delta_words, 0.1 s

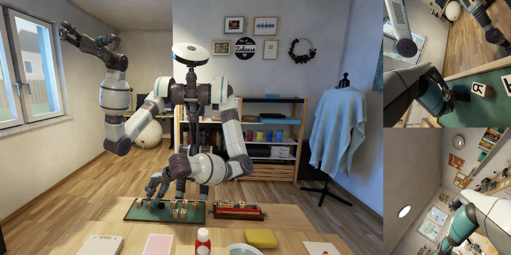R -353 -165 724, 47 -16 -87, -88 -12 -46, 119, tips 21 -14 152, 30 130 154, 6 130 155. L -181 523 782, -42 88 -20, 51 5 -86, 19, tips 21 -30 153, 22 -85 155, 9 -55 93. Base. Camera 546, 0 22 97, 100 -1 0

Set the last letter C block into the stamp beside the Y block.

R right 0t500500500i500500500m500500500 L down 2 tipaway 0 open 1t500500500i500500500m500500500 B500500500
